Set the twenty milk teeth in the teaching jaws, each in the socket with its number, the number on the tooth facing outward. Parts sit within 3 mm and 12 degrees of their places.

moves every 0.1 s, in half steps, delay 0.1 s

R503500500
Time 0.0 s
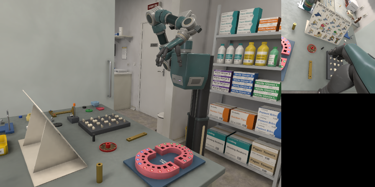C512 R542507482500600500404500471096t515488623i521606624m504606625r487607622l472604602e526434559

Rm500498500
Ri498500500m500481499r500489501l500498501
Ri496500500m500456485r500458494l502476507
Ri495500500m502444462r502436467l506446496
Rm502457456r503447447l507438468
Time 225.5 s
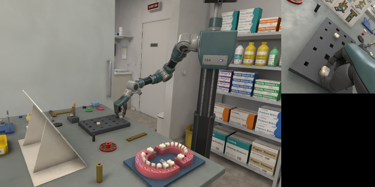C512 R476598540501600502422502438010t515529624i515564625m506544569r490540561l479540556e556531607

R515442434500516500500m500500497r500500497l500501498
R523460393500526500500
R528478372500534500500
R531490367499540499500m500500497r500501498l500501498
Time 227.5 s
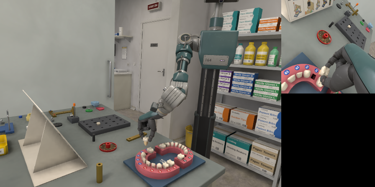C512 R515585429500600500422500563011t515529624i515564625m506545562r490543556l478542551e559541493

hold
hold
hold
hold
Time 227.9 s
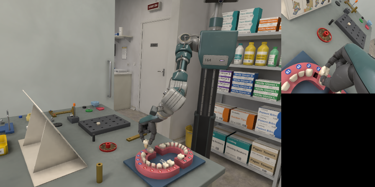C512 R515588429500600500422500563011t515529624i515564625m506545562r490543556l478542551e558541493

hold
hold
R501498504
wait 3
R504510502
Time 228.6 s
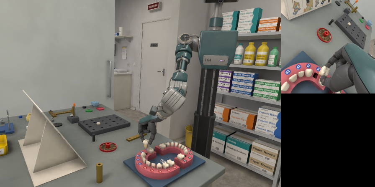C512 R515587429500600500422500563011t515529624i515564625m506545562r490543556l478542551e558541494

R504520502
R506528503501498499500
R503530503
R503532503
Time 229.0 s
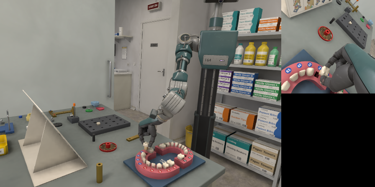C512 R515593430501600501422500562011t515529624i515564625m506545562r490543556l478542551e559542494

R503528500
R504524499
R504518499e490494498
R504512502e486496500
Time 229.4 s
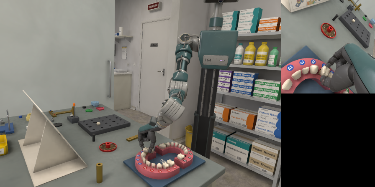C512 R516599429501600501422500562011t515529624i515564626m506545562r490543556l478542551e558541493

R501506501e486496500
hold
hold
hold
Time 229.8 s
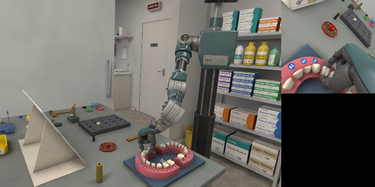C512 R516600429501600501422500562011t515529624i515564626m506545562r490543556l478542551e557541493

Rt500504499i501496499
Rt500499500i500499500
R503496503i500501500
Rt500498500i500502500
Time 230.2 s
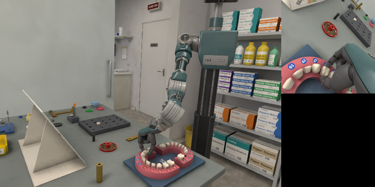C512 R516599429501600501422500562013t515527624i515566626m506545562r490543556l478542551e557541494

Rt500498500i500502500
R503494500t500497500i500503500
R503480500t500496500i500505500m500499504r500498504l501498502
R500462503499498501500m500499506r500499503l501497503
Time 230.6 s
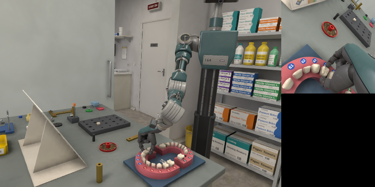C512 R516597429501600501422500562018t515524624i515570626m506544564r490542558l478540552e557541494

R483448516499482501500r500498507l500498505
R461440534500462500500m500500506r500500504l500499503
R433446560500444500500m500500506r500500504l500500502
R414458581499436501500m500500502r500500502l501500502
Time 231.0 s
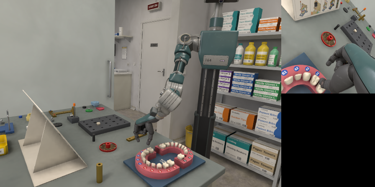C512 R508587435501600501409501542020t515523624i515572626m506544571r490541562l478539556e550547506

R405470595500436503500m500500502r500500502e415522637
R407474596500440503500m500500502r500500502e418504640
R409480599500444503500r500500502l500500502e426490641
R413486601499446501500r500499501e436478642
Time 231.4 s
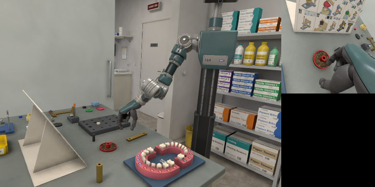C512 R485582458500600501400500495020t515522624i515572626m506543574r490541565l479539558e534549535

R416490604499450501500r500499501e442466643
R417494608499452501500l500500501
R419500609500456500500
R422504609500458500500
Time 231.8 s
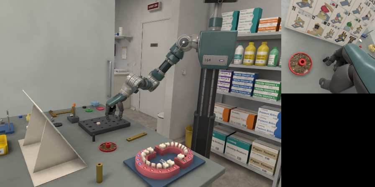C512 R469582478501600500406501466020t515522624i515572626m506543574r490540566l478539559e524540564

R423508608499460501500
R425514609499464501500
R429524608499470501500
R435532603499476501500
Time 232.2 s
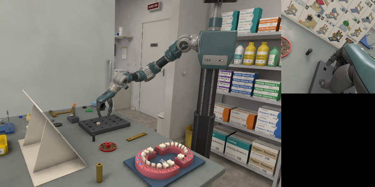C512 R453585501501600500418501443020t515522624i515572626m506543574r490540566l478539560e520527583

R451540582501486501500
R467544556
R486542526500500500500
R500532508
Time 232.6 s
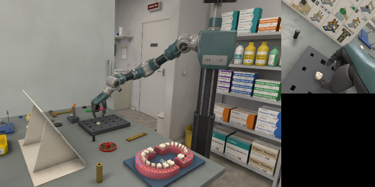C512 R445594514501600500422500438020t515522624i515572626m506543574r490540566l478539560e519524587

R506518500
hold
hold
hold
R499512501501500501500
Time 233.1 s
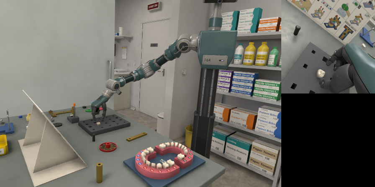C512 R445596514501600500422500438020t515522624i515572626m506543574r490540566l478539560e520525586

R497524503
R497532503503500500500
R500528500
R503520500501498501500
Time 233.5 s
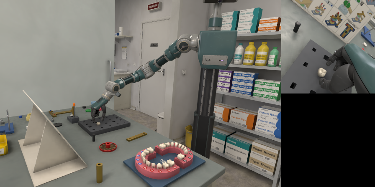C512 R444601515501600501422501438020t515522624i515572626m506543574r490540566l478539560e520527584

R504512502
hold
hold
hold
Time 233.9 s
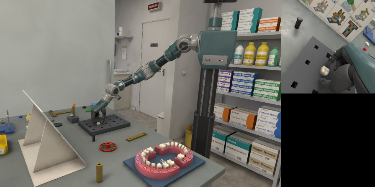C512 R444604515500600501422501437020t515522624i515572626m506543574r490540566l478539560e520527583

hold
R503500500t500503500i500496500
Rt500508500i500491500
R503500500t500512500i500487500
Rt500501500i500497499
Rt501506499i501492498m500500499r500500499l501501499
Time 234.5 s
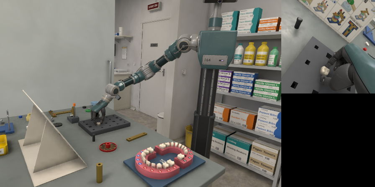C512 R444604515500600501422501437008t515530625i515563626m507543574r490540566l478539560e520527583

Rt501508498i502491497m500500497r500500497l501500497
R503496500t501509498i501492498
R503484500t501509497i501493498m500500497r500500497l501500497
R503468500m500500497r500500497l501500497
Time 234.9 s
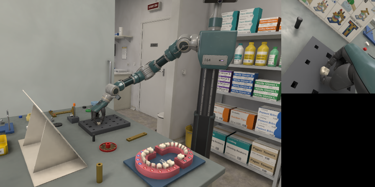C512 R444602515500600501422501437007t515531624i516562625m507544571r490540563l479539556e520527583

R504444499t501509498m500500497
R513428493500498500500m500500497r500500497l500500498e487464524
R549442468500478500500m500500497r500500497l500500498
R591470436500458500500
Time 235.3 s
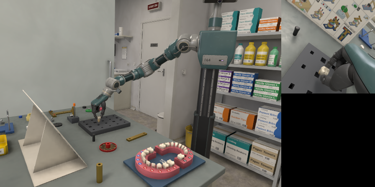C512 R448591512500600501426501433007t515531624i516562625m507544567r490540560l479539554e518521588

R614490417500446500500i501492498m500500497r500501497l500501498
R619496413500444500500
R617498414500442500500
R617496414499442499500t501508498m500501498r499501499l500501499
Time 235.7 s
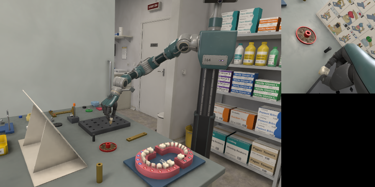C512 R474590493499600502462501407007t515531624i515562625m507544565r491541557l479540552e516519587

R617494414499442499500
R617494414499442499500
R617492414499444501500r500502499l500501500
R616492413499444501500
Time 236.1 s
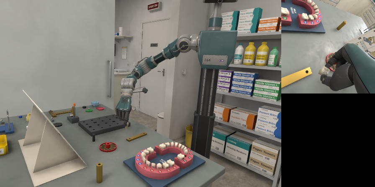C512 R497589475498600501502501400007t515531624i515562625m507545563r490542556l478541551e511520578

R616490413499444499500e498542425
R614490414499446499500e507548417
R616490416499446499500e511548410
R616488416499446499500e513544400
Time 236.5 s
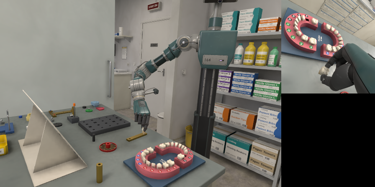C512 R518588459499600500536500407007t515531624i515562625m507545563r490543556l478542551e512529561

R616486416499446499500e519540392
R614486414500448500500e526534385
R613486416500450500500
R610486418500452500500
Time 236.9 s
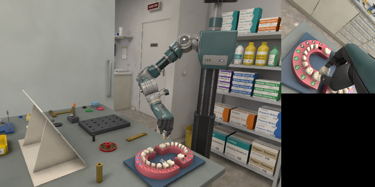C512 R544585438500600500572500430007t515531624i515562625m507545563r490543556l478542551e517536537

R595492432499464499500
R572498448499480499500
R540512473500492500500
R514520492
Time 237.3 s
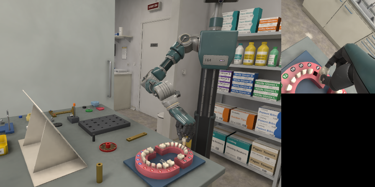C512 R557586428500600500581500441007t515531624i515562625m507545563r490543556l478542551e523538521

R503516503
R501506501497500500500
R503500500
hold
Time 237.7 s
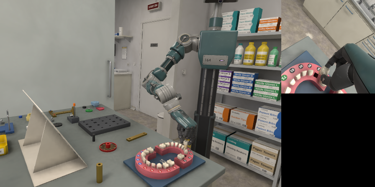C512 R557587428500600499581499441007t515531624i515562625m507545563r490543556l478542551e524539521

R503500500
R501510499501502501500
R500520494
R500530494
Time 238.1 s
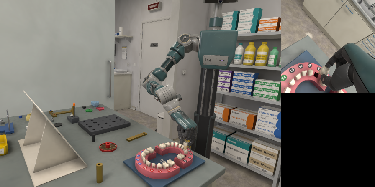C512 R556590428500600500580500440007t515531624i515562625m507545563r490543556l478542551e525540520

R502532496500502500500
R503534500
R503532500
R503526503
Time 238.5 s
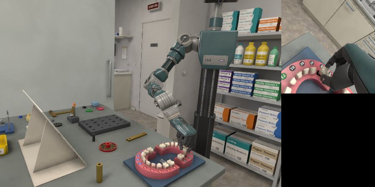C512 R556597427500600500580500440007t515531624i515562625m507545563r490543556l478542551e527541520

R503520503
R504514502
R503510500
hold
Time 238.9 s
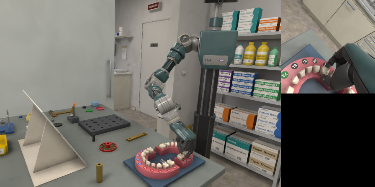C512 R556600427500600500580500440007t515531624i515562625m507545563r490543556l478542551e528542520

hold
hold
R503498503t500504499i500496499
R503496503t500499500i500499500
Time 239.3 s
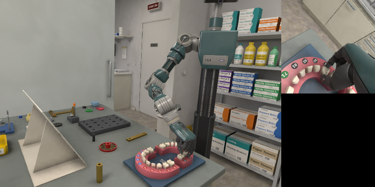C512 R556600427500600500580500440007t515531624i515562625m507545563r490543556l478542551e528542520

Ri500501500
Rt500498500i500502500
R503498500t500498500i500502500
R503494500t500497500i500503500
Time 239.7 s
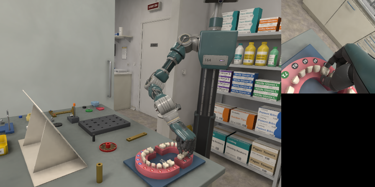C512 R556600427500600500580500440011t515529624i515564626m507545563r490543556l478542551e528542520

R503482500t500497500i500504500m500500502r500499501l500499501
R501468501500498500500m500500504r500499502l500500503
R495442494500496500500m500500506r500498506l500499503
R485422484501490501500t500499500m499500506r500499504l501498506
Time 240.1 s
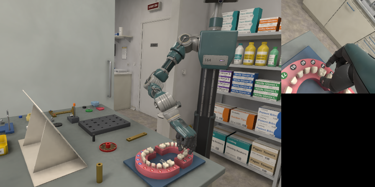C512 R556593427500600500581500441015t515526624i515568626m507545567r490542558l478541553e526540519

R463412464501480501500r500497504
R444418449501470501500r500499505l500500503
R425424444500464500500m500500502l500500502
R419434452500460500500m500500502
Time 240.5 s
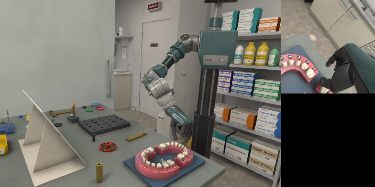C512 R542575416499600501592501461016t515525624i515569626m506544571r490540565l478540558e523529505

R432448468500466500500m500500502
R447464481500474503500m500500502r500500501l501500501
R466476490500484503500
R479482495500492500500
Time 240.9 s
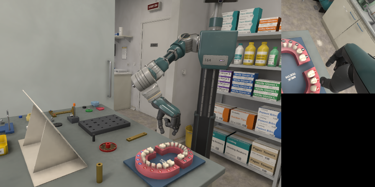C512 R532568412499600501597501476016t515525624i515569626m506544573r490540566l479539559e522518494

R492492497m500499501
hold
hold
hold
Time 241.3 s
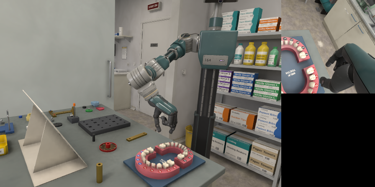C512 R530567411500600501597500477016t515525624i515569626m506543574r490540566l479539559e523517492

hold
hold
hold
hold
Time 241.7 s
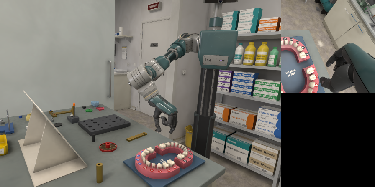C512 R530567411500600501597501477016t515525624i515569626m506543574r490540566l479539559e523517492

hold
hold
hold
hold
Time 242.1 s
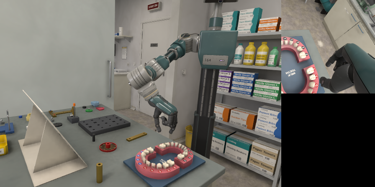C512 R530567411500600501597501477016t515525624i515569626m506543574r490540566l479539559e523517492

done
